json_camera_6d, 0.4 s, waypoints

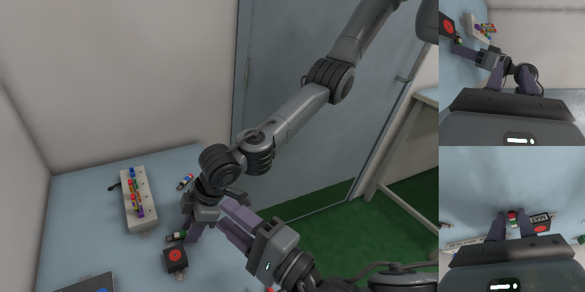R -70 204 601, -34 79 51, 25 60 -76, 30. L 14 126 452, -71 -45 55, 15 -85 -50, 36. Base. Camera 547, 2 -79 -61
{"right": {"position": [-0.070, 0.204, 0.601], "rotation": [0.908, 0.130, 0.399, 0.250, 0.597, -0.762], "gripper": 0.030}, "left": {"position": [0.014, 0.126, 0.452], "rotation": [-0.693, 0.277, -0.666, 0.145, -0.851, -0.505], "gripper": 0.036}, "base": [0.000, 0.000, 0.000]}

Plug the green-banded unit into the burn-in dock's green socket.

{"right": {"position": [-0.069, 0.204, 0.601], "rotation": [0.908, 0.129, 0.399, 0.251, 0.596, -0.763], "gripper": 0.010}, "left": {"position": [0.014, 0.126, 0.452], "rotation": [-0.693, 0.277, -0.666, 0.145, -0.851, -0.505], "gripper": 0.036}, "base": [0.000, 0.000, 0.000]}
